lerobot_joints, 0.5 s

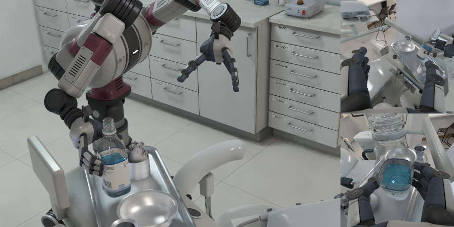R joints 138 0 -65 138 134 -80 -46, 440 -545 118, 86 -28 -43, -31 -95 0, 64, tips 0 -43 145, 23 40 146, 0 39 147, -23 37 146. L joints 129 -14 52 49 17 -38 29, 612 -295 272, 15 -88 -45, -98 -17 0, 126, tips 0 76 145, 23 -74 147, 0 -74 147, -23 -74 147. Torso joints 218. Camera 1152 -1448 814, -45 77 -45, 88 47 -6
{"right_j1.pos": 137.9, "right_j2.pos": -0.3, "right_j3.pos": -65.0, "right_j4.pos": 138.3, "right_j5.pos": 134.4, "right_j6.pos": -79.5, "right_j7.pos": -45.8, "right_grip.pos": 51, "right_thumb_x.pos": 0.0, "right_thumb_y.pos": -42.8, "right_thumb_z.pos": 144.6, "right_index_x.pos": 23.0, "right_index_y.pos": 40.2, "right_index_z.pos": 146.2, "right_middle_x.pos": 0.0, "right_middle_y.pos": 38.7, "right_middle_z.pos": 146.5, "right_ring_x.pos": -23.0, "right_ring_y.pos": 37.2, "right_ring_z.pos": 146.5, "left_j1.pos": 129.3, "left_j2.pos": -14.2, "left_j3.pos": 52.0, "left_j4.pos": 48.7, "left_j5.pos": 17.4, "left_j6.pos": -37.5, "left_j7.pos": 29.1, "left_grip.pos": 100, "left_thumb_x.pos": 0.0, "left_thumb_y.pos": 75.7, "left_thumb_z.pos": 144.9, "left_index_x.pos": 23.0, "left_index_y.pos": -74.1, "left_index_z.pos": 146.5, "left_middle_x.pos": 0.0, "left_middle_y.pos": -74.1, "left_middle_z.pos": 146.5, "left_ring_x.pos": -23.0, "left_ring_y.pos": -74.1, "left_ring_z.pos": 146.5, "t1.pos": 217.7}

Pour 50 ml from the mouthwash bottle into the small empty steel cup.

{"right_j1.pos": 142.5, "right_j2.pos": -11.5, "right_j3.pos": -69.1, "right_j4.pos": 130.7, "right_j5.pos": 117.7, "right_j6.pos": -55.1, "right_j7.pos": -17.6, "right_grip.pos": 39, "right_thumb_x.pos": 0.0, "right_thumb_y.pos": -22.1, "right_thumb_z.pos": 141.0, "right_index_x.pos": 23.0, "right_index_y.pos": 27.3, "right_index_z.pos": 144.5, "right_middle_x.pos": 0.0, "right_middle_y.pos": 25.9, "right_middle_z.pos": 144.6, "right_ring_x.pos": -23.0, "right_ring_y.pos": 25.5, "right_ring_z.pos": 144.6, "left_j1.pos": 129.2, "left_j2.pos": -14.1, "left_j3.pos": 52.0, "left_j4.pos": 48.9, "left_j5.pos": 17.4, "left_j6.pos": -37.4, "left_j7.pos": 29.0, "left_grip.pos": 100, "left_thumb_x.pos": 0.0, "left_thumb_y.pos": 75.7, "left_thumb_z.pos": 144.9, "left_index_x.pos": 23.0, "left_index_y.pos": -74.1, "left_index_z.pos": 146.5, "left_middle_x.pos": 0.0, "left_middle_y.pos": -74.1, "left_middle_z.pos": 146.5, "left_ring_x.pos": -23.0, "left_ring_y.pos": -74.1, "left_ring_z.pos": 146.5, "t1.pos": 218.3}
